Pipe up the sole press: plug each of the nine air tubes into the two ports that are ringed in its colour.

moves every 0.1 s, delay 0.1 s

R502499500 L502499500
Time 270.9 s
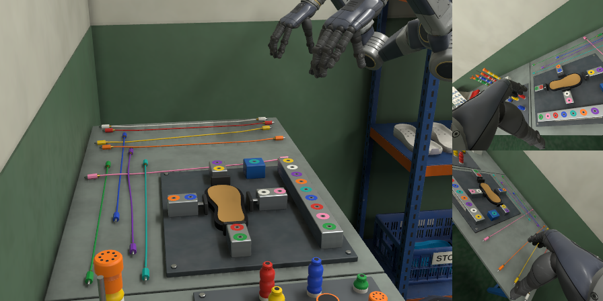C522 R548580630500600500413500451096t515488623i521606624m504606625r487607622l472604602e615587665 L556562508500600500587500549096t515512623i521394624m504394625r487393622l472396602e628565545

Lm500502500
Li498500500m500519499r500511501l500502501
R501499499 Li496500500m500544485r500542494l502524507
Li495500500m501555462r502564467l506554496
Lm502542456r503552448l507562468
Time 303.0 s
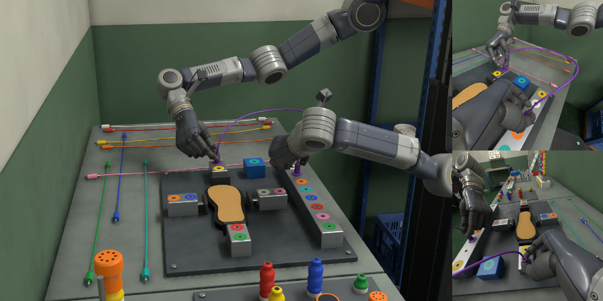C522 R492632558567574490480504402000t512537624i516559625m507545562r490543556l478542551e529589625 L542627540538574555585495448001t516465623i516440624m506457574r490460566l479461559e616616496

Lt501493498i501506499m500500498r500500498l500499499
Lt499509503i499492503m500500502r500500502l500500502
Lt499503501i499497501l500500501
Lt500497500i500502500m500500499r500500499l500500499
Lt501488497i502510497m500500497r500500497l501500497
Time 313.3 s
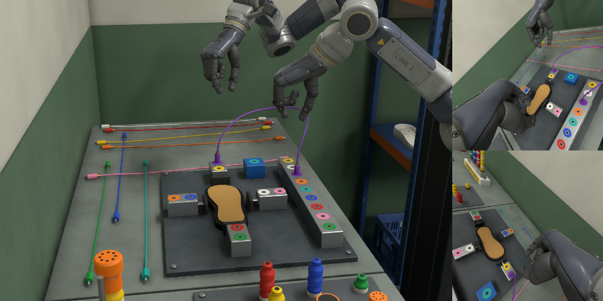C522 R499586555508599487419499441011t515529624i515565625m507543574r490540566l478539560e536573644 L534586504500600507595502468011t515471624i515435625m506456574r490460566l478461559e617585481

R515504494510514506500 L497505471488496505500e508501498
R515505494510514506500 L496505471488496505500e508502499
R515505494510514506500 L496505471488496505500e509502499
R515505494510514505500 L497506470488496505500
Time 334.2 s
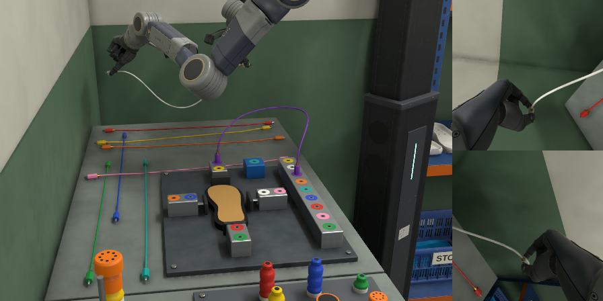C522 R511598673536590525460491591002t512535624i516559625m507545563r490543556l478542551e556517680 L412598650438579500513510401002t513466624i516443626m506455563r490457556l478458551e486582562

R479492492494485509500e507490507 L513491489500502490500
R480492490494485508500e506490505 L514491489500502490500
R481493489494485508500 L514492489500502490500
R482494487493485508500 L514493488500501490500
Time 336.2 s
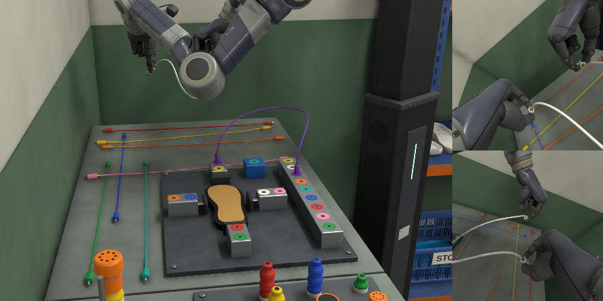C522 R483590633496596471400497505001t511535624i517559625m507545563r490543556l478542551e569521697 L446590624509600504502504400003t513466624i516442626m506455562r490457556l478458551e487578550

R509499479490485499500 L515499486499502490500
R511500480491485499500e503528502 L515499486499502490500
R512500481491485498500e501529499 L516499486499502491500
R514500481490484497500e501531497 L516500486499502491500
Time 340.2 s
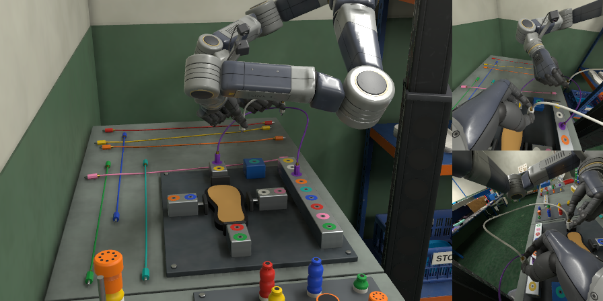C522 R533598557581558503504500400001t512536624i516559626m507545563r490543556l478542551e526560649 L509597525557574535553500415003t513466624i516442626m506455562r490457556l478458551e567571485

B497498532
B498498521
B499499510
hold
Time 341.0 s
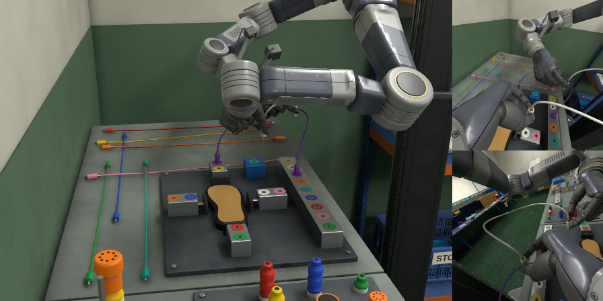C522 R539598551581558512514500401001t512536624i516559626m507545563r490543556l478542551e522560641 L519597516553574541562499421003t513466624i516442626m506455562r490457556l478458551e581571483

hold
hold
R501521501501500500500 L502521501499499499500
R501542500502499500500 L503543500498499498500
R502549499 L503550500e500513510
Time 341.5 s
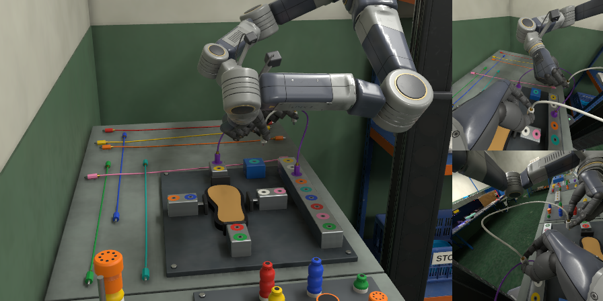C522 R539604551581558513514501401001t512536624i516559626m507545563r490543556l478542551e523561640 L519604516554574541562498422003t513466624i516442626m506455562r490457556l478458551e581573484

R502547500t501511497i501488496 L502547500t501488496i502511496e499510508
R502544501t501513496i502486495 L502543501499500500500t502486495i503513495e497510508
R501537501t501515495i502485494 L502536501t502484495i503515495e496509507
R501521501t503517494i503483494 L502521501t503482494i502517494e497505504
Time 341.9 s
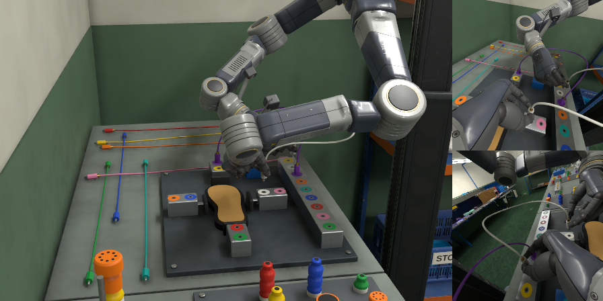C522 R539626551581557514515502401001t511536624i516558626m507545563r490543556l478542551e530570629 L520626516555573541562497422002t512465624i517443626m506455562r490457556l478458551e580579489

R501506501t503516495i502486495 Lt503485495i501515494
Rt503510497i501492497 Lt504487496i501513495
R502499502501500500500t504509497 Lt505491498i502509497
hold
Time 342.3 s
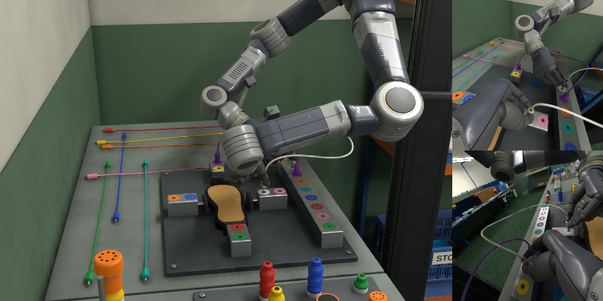C522 R539628551581558514515502401001t510536624i516559626m507545563r490543556l478542551e530570628 L520628516555574540562497422002t511465624i516443626m506455562r490457556l478458551e580580489

R501499501
Lt503490497i501509497
hold
hold
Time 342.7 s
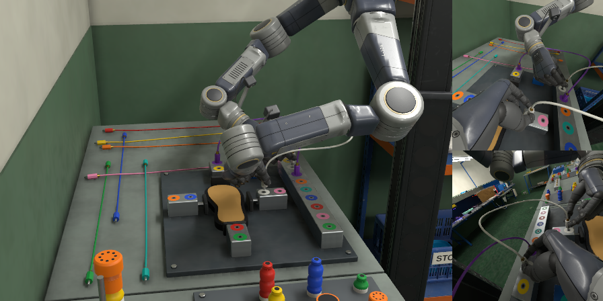C522 R539628551581557514515503401001t511535624i516558625m507545563r490543556l478542551e530570628 L520628516554574540562497422003t513466624i516442626m506455562r490457556l478458551e580580489

hold
hold
hold
hold
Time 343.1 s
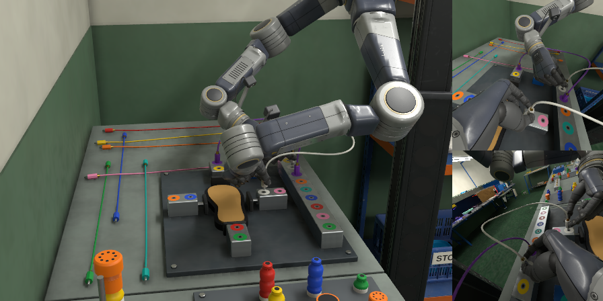C522 R539628551581557514515503401001t511535624i516558625m507545563r490543556l478542551e530570628 L520628516554574540562497422003t513466624i516442626m506455562r490457556l478458551e580580489

hold
hold
hold
hold
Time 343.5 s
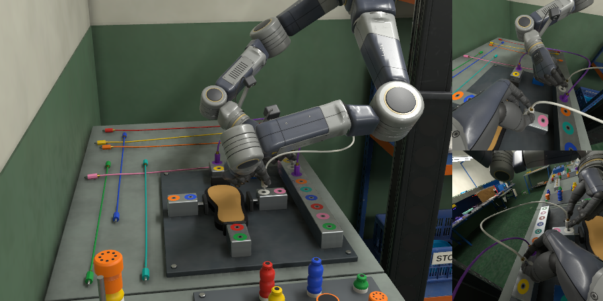C522 R539628551581557514515503401001t511535624i516558625m507545563r490543556l478542551e530570628 L520628516554574540562497422003t513466624i516442626m506455562r490457556l478458551e580580489

hold
R502500500501500500500 L500500501
R502501499502500500500 L500501500
R502501500 L500502500
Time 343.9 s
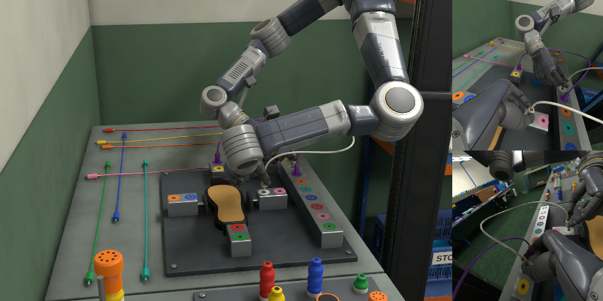C522 R539628551581557515515504401001t511535624i516558625m507545563r490543556l478542551e530570628 L520628516554574540562497422003t513466624i516442626m506455562r490457556l478458551e580580489

R501501501
R501502501 L501501501
R501502501 L501502501
R502502501 L501502501
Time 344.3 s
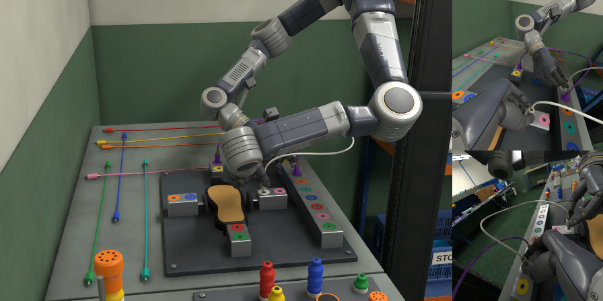C522 R539629550581557515515505401002t512535624i516558625m507545563r490543556l478542551e531570626 L520629515554574540562497422003t513466624i516442626m506455562r490457556l478458551e580580489

R502502501 L501502501
R502502501t501510497
Rt501511497i502491498 Lt501488496i502511496
Rt501513496i502489497 L502500501t501486495i502513495
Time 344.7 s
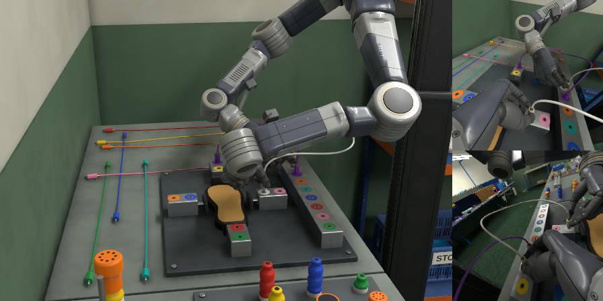C522 R539630550581557515515505401002t512535624i516558625m507545563r490543556l478542551e531570626 L519629516554574540562497422003t514466624i516442626m506455562r490457556l478458551e579580489

Rt501515495i502486495 Lt501484495i502515495
Rt501517494i502484494 Lt501482494i502516494
Rt501518493i502482493 Lt502480493i503518493
Rt502520493i503481493 Lt502480493i503519492
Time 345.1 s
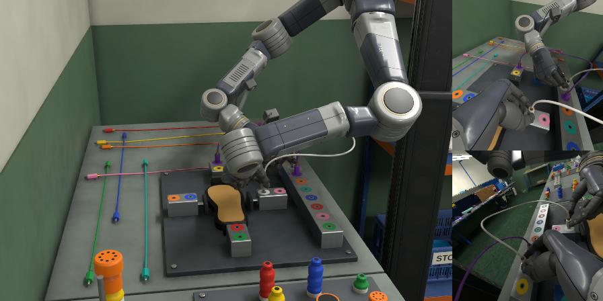C522 R539630550581557515515505401001t512536624i516558626m507545563r490543556l478542551e531570626 L520629516554574540562497422002t513465624i516443626m506455562r490457556l478458551e580580489

hold
hold
Ri504481492
R501501502500500499500t502524491i504477490 Lt503476491i504522490m500500501
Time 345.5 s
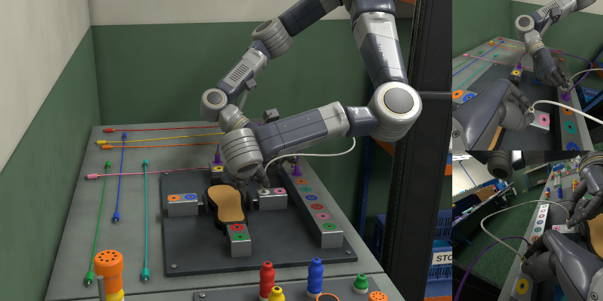C522 R539630551581557515515505401001t512536624i516558626m507545563r490543556l478542551e531570626 L520629516554574540562497422002t513465624i516443626m506455562r490457556l478458551e580580489

R500503502500500497500t504532485i505469484 L501502501t505468485i506530484
R501504501499500496500t504533484 L501503500t505467484i506531483
R502505501t505534483i503469483 L501504501t505466484i505531483
R503506501500500499500 L501504501
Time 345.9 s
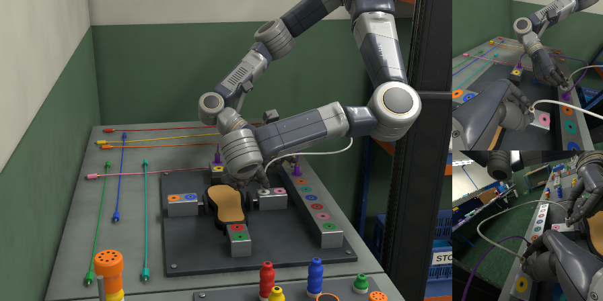C522 R539631551583554515515503401000t511536624i518557626m507545563r490543556l478542551e533570622 L520630516554574540562497422001t513465624i517443625m506455563r490457556l478458551e579580489

R503507502 L502505501
R503508502t506533484 L502506500
hold
R504507502 L501505501
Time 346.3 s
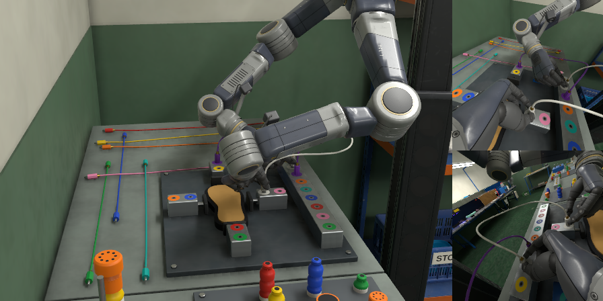C522 R539631551584553514515503401000t512537624i517557626m507545563r490543556l478542551e534570620 L520630516554574540562497422001t514465624i517443625m506455563r490457556l478458551e579580490

hold
hold
hold
R504507502 L503505501
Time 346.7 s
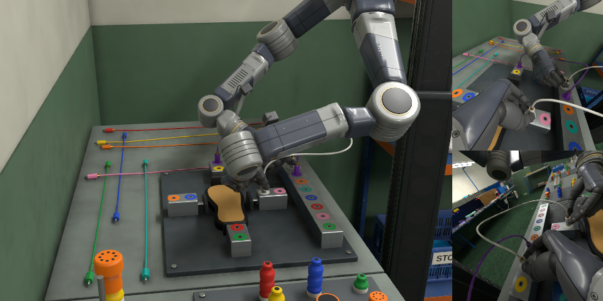C522 R539632551584553514515503401000t512537624i517557626m507545563r490543556l478542551e535570619 L519631516554574540562497422001t514465624i517443625m506455563r490457556l478458551e579580490

R504508502t507536481i506466480 L503506501t505464481i507534480m500500499
R504509502t507537481i506465480 Lt505463480i507535479
R504510503 L502507500
Rt507536481i507464479 Lt504463481
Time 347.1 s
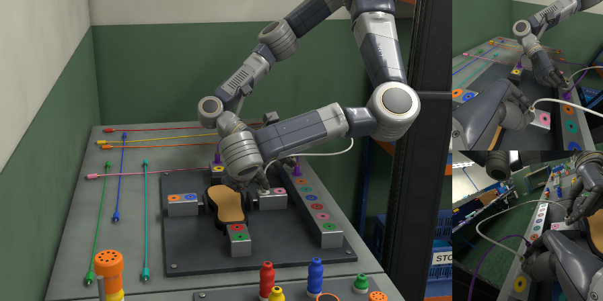C522 R539632551584553514515503401000t513537624i517557625m507545563r490543556l478542551e536570617 L520631516554574540562497422000t514464624i516443625m506455562r490457556l478458551e579580490

Lt506464481i508536478
hold
R505508503 L503506501
hold
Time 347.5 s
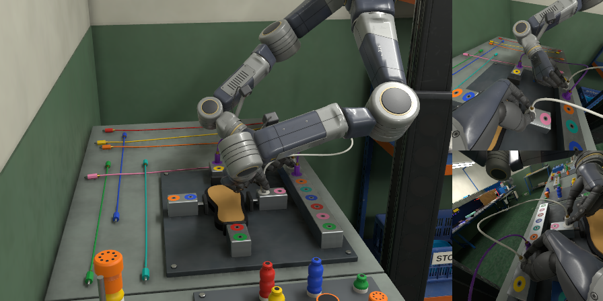C522 R538633551584553514515503401000t514537624i516557625m507545563r490543556l478542551e536570616 L519631516554574541562497422001t515465624i516443625m506455562r490457556l478458551e579580490

hold
hold
hold
hold
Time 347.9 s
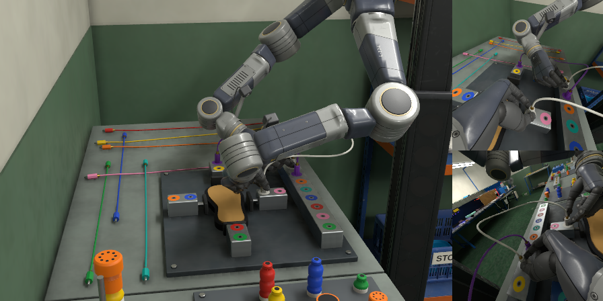C522 R538633551584553514515503401000t515537624i516557625m507545563r490543556l478542551e536570616 L519631516554574541562497422001t515465624i516443625m506455562r490457556l478458551e579581490

hold
L503504500
hold
L503504499
hold
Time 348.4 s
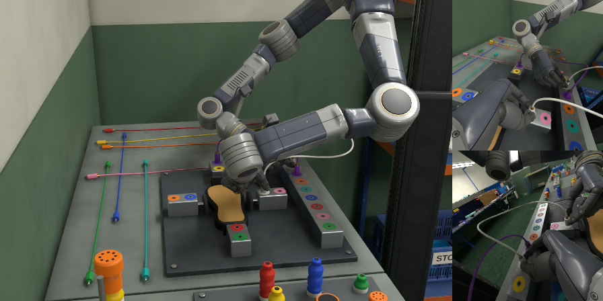C522 R538633551584553514515503401000t515537624i516557625m507545563r490543556l478542551e536570616 L519632516554574541562497422001t515465624i516443625m506455562r490457556l478458551e579581490

L503504500
hold
hold
R504504502500500501500t504528487i505471485 L502503501t502471487i505528485
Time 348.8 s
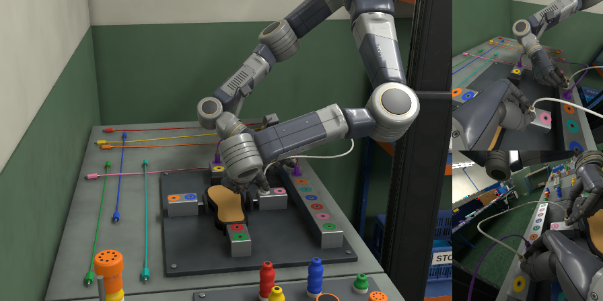C522 R538633551584553514515503401000t515537624i516557625m507545563r490543556l478542551e536570616 L519632516554574541562497422001t515465624i516443625m506455562r490457556l478458551e579581490

R503501501t501510497i501490497 L501501501t501490497i502510497
R502501500500500500500t500499500i500501500 L501500501500500500500t500501500i500499500
R501498500t500498500i500502500 L500497500t500502500i499498500
R493488500t500498500i500503500 L494488495t500503500i499497500
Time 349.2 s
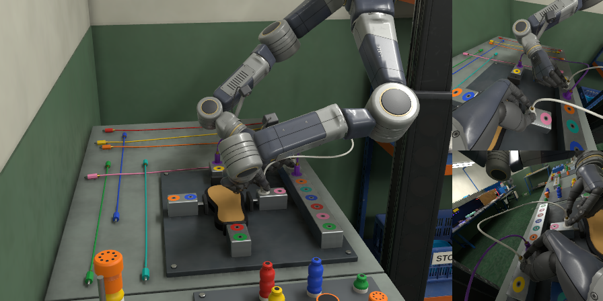C522 R538633550584553514515503401002t515534624i516558626m507545563r490543556l478542551e536570616 L519631516554574541562497422004t515467624i517442626m506455562r490457556l478458551e579581490

R486476500t500498500i499504500 L488477491t500503499i499497499
R486469499500501501500t500495500i499506500m500498503r500498504l501498503 L489470492499500501500t500505500i499494500m500501505r500502503l501502504e492486489
R492467501500502502500t500495500m500499507r500499504l500499502e479490533 L494467496t500503500m500501504r500503504l500501503e498487490
R497468503499504503500m500499505r500498507l501498505e479492542 L498469499498499503500m500501508r500501505l501502506e502490493
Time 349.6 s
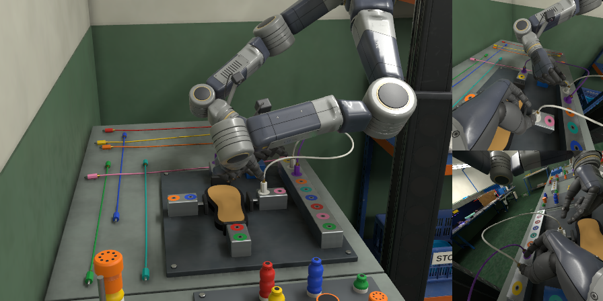C522 R532623549583554513514503401008t515531624i516563626m507544564r490541558l478541552e532567619 L515621512554574540562497422009t515471624i515437625m506456565r490458558l478459552e576577487

R500474505499508506500m500500503l500499503 L499475501497499505500m500500504r500500503l500501503e506494495
R501479505499512508500m500500502r500500504 L499480502496498506500r500500502l500500502e507496497
R501482506499514509500r500500502l500500502 L497484502495498507500m500500502r500500502l500500502
R501486507499514510500m500500502r500500502 L496488502495498508500r500500502
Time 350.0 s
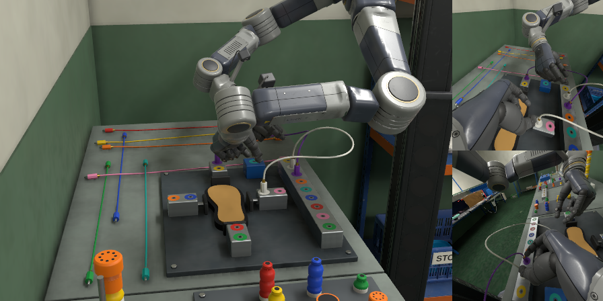C522 R531612550579562501500503400011t515529624i516565626m507543569r490541564l478539556e524564640 L513611512547580537564497424011t515472624i515435626m507456570r490459562l478460556e579574484

R501489508500514510500m500500502r500500502 L495490502495498508500m500500502r500500502
R500490509501514510500m500500502l500500502 L494492502494498508500m500500502r500500502l501500502
R500491509502515510500m500500502r500500501 L493493502494498508500m500500502r500500502
R500492510502515510500m500500502e497481529 L493493502494498508500m500500502
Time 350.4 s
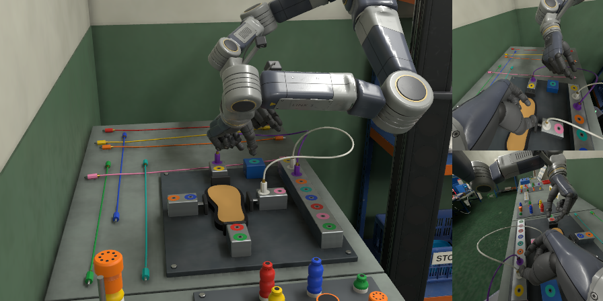C522 R530608553567573486477502403011t515529624i516565626m507543572r490541566l478539558e523562658 L510607512536588531567499426011t515472624i515435626m507456572r490459564l478461559e582574484

R499493510502515511500m500500502l501500501 L492494503495498508500
R498494510503515510500 L492495503494498508500r500501501
R498495510504515509500 L491495503494498508500
R498496510505515509500 L490496502494498508500
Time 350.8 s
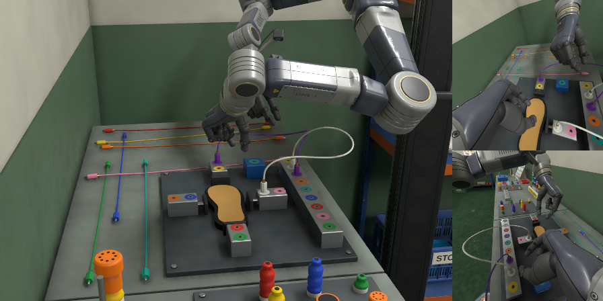C522 R528606557550583475456500410011t515529624i516565626m507543574r490540566l479539560e521552669 L505605513524594523569500428011t515472624i515435626m507456574r490460566l479461559e583574485

R499496511505514509500e493461502 L490496502494499508500
R500496511505514509500e498482501 L490496503494499507500
R499496511506515509500 L490496504494498507500e500499499
R496496511506516508500 L489497503494498508500e501499500
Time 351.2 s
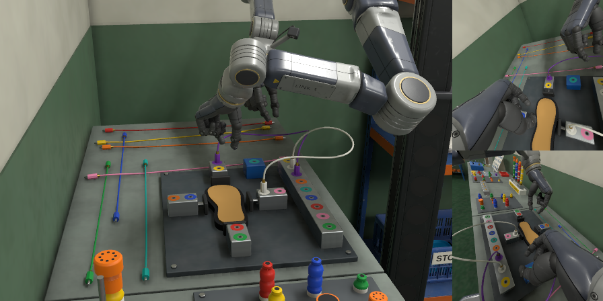C522 R527604561532591474438499422011t515529624i516565626m507543574r490540566l479539560e519537671 L500604513514598515571501429011t515472624i515435626m507456574r490460566l479461559e583575485

R495496511507516508500 L488497503494498508500
R496497510508515508500 L488498504494498508500
R497497510508515508500 L488498503493498508500
R497498511508515507500 L488498503493498508500
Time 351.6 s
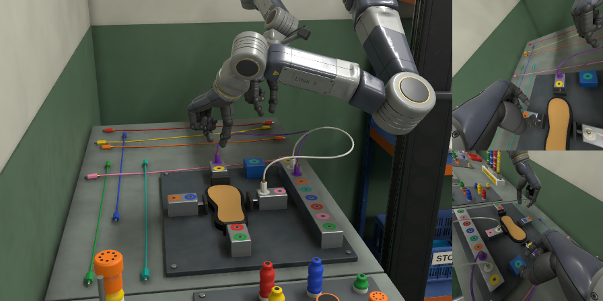C522 R524603566515596478421498438011t515529624i516565626m507543574r490540566l479539560e519542671 L494603514502600506573503431011t515472624i515435626m507456574r490460566l479461559e583575486

R496498511508515507500 L487498504494498508500
R495498512509515506500e494495478 L487498504494498507500
R496498513510515505500e494494477 L486498503494498507500
R495498513510515505500e495495477 L486498503493498508500
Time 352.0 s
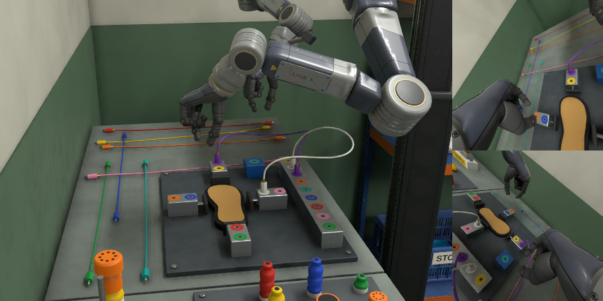C522 R521602571501599488410496458011t515529624i516565626m507543574r490540566l479539560e517542663 L487602514491599496574504433011t515472624i515435626m507456574r490460566l479461559e582576486

R495499512510514505500e496496476 L486498504493498508500
R495499512510514504500e497497477 L486498504493498508500
R494499513510515503500e498498479 L485499503493498507500
R494499513511515503500e499498477 L485499504493498507500
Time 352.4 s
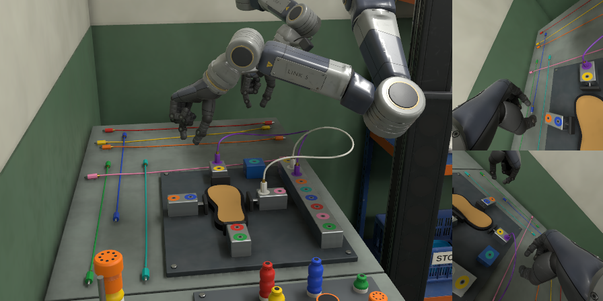C522 R518602577494600503403495478011t515529624i516565626m507543574r490540566l479539560e516540653 L480602515480597485576505435011t515472624i515435626m507456574r490460566l479461559e580577487

R494499513511515502500e500499478 L484499504494498507500
R494499513511515501500e500499482 L484499504494499508500
R494500514511515501500e500495482 L484499504493498508500
R493500514511514501500e500488481 L484499504493498507500
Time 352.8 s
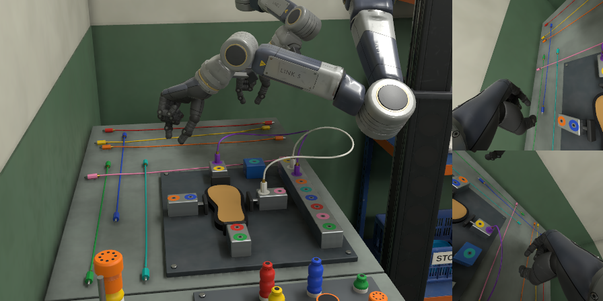C522 R514602583494598521400494500011t515529624i516565626m507543574r490540566l479539560e516540645 L472602515471592475577507436011t515472624i515435626m507456574r490460566l479461559e576578488

R492499514510514500500e500484483 L483500504493498507500
R492499514510515499500e500483485 L482500504493498507500
R492500515511515499500e501486485 L482500504493498507500
R491500516510515498500e502489485 L482499503492498507500
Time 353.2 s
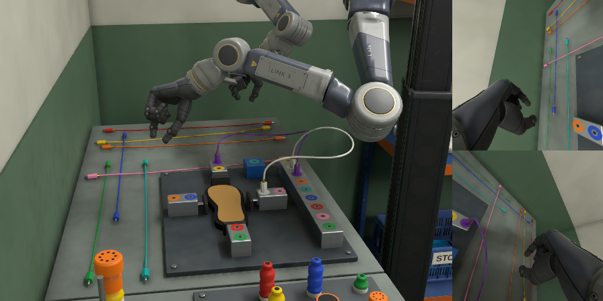C522 R511602589501593537403493521011t515529624i516565626m507543574r490540566l479539560e516534637 L463602516463586464578508438011t515472624i515435626m507456574r490460566l479461559e571580490

R491500516510515497500e502488487 L482500504492498507500
R492500517510514497500e502490488 L481500504493498508500
R491499518510514497500e502492490 L480500504493499507500
R490500518510515496500e502494491 L478500504493498507500
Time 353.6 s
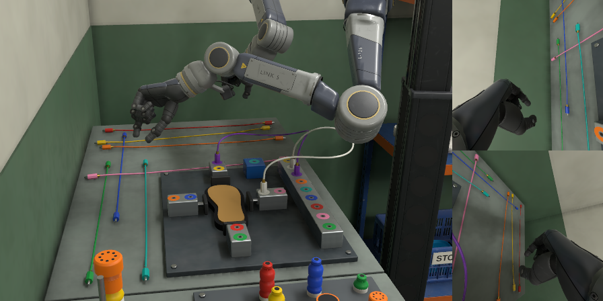C522 R507602597514586549409491541011t515529624i516565626m507543574r490540566l479539560e517529632 L454602517455577454579509439011t515472624i515435626m507456574r490460566l479461559e566583493

R488501520509515495500e502495492 L476500505492498507500
R488502522509514495500e502496494 L474502505493498507500
R485504528507511496500e500496500 L467504505494499506500
R483506532504508498500e498497509 L462506505496499504500
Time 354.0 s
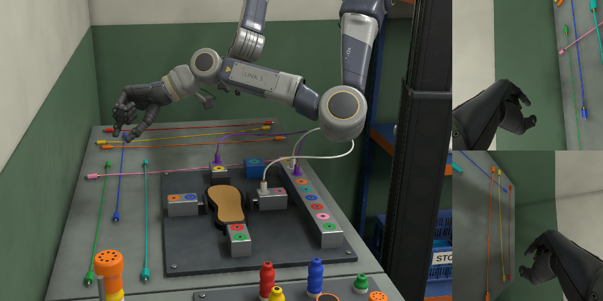C522 R501602608533576556420490560011t515529624i516565626m507543574r490540566l479539560e518526629 L439603518450566444580510441011t515472624i515435626m507456574r490460566l479461559e555584499

R489505523502504499500e498500510 L474504504
L492500503499500501500
hold
hold
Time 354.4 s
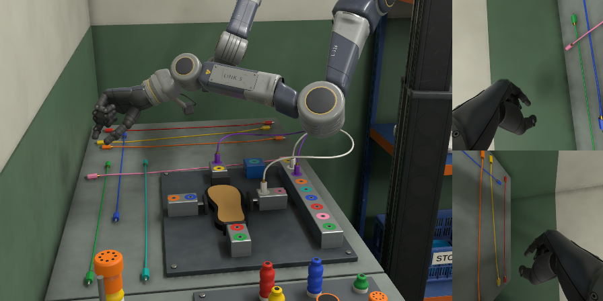C522 R497604614536575556423490563011t515529624i516565626m507543574r490540566l479539560e517526632 L432604519449564442580510441011t515472624i515435626m507456574r490460566l479461559e549582500

hold
L500500501
R500501502
R500501503 L501499501
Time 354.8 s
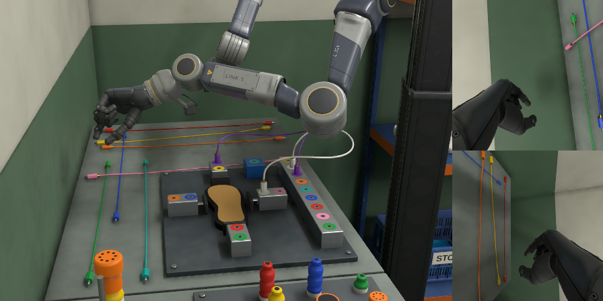C522 R498604613536575556423490562011t515529624i516565626m507543574r490540566l479539560e517526631 L432604519449564442580510441011t515472624i515435626m507456574r490460566l479461559e549583500

hold
hold
R501499500
hold
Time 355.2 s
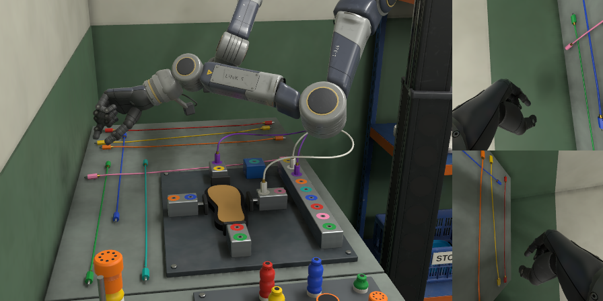C522 R497604614536575556423490562011t515529624i516565626m507543574r490540566l479539560e517526632 L433604519449564442580510441011t515472624i515435626m507456574r490460566l479461559e549583500

B500500498
B500502490
B500504479
B500506467
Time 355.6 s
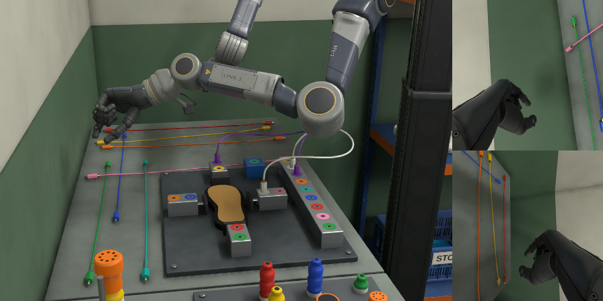C522 R498604615537575556424490564011t515529624i516565626m507543574r490540566l479539560e517526632 L431604522448564443579510439011t515472624i515435626m507456574r490460566l479461559e548583501

B501507457
B501509448
B501511440
B501512432
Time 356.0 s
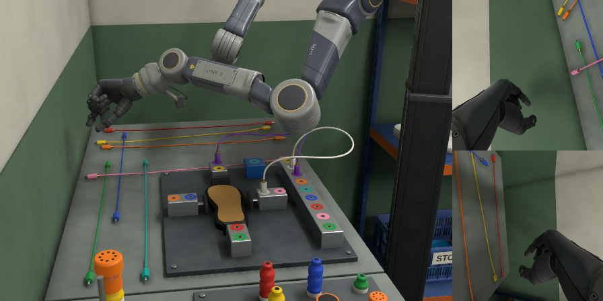C522 R501604628545575549435490576011t515529624i516565626m507543574r490540566l479539560e524526642 L420604547439564453568510427011t515472624i515435626m507456574r490460566l479461559e532583507

B502513427
B502513424
B502513423
B501513424
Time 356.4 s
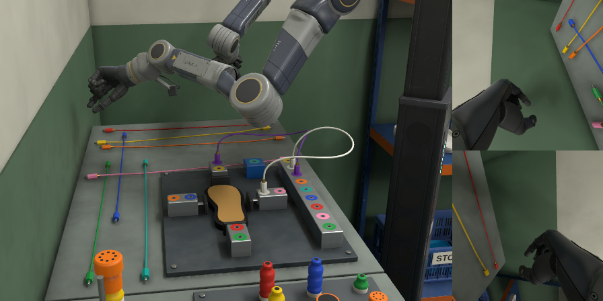C522 R509604643554575539452490587011t515529624i516565626m507543574r490540566l479539560e532526651 L413604580431564466552510415011t515472624i515435626m507456574r490460566l479461559e517583517

B501513426
B501512430
B502512435
B501510442
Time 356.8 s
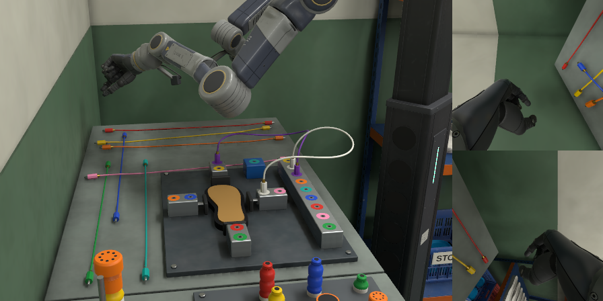C522 R520604657561575526472490596011t515529624i516565626m507543574r490540566l479539560e546526660 L413604617425564482532510406011t515472624i515435626m507456574r490460566l479461559e500583533

B501508451
B501507462
B500505472
B500503483
